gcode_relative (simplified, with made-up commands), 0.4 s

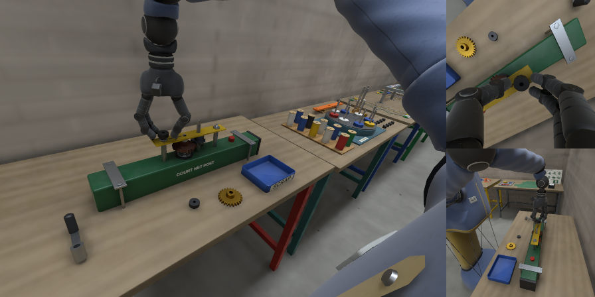R 677 -56 183, 0 0 -100, 59 81 0, 36, tips 0 -30 176, 15 29 178, -15 28 178. Camera 152 163 472, 65 -56 -51, -60 -79 11

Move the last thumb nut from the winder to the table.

G91 G1 X-1.2 Y0.6 Z0.2 A0.0 B0.1 C-28.8 S21.5
M100 (thumb) 0.0 5.7 -0.5
M100 (index) 0.0 -4.7 0.0
M100 (middle) 0.0 -4.5 0.0
